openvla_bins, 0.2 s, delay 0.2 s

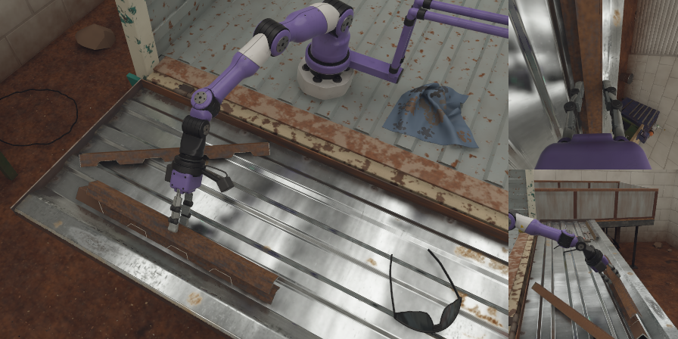R -159 112 956, -20 95 24, -37 15 -92, 30. Camera 901, 0 -58 -81

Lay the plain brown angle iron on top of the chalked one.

126 128 129 128 128 128 57
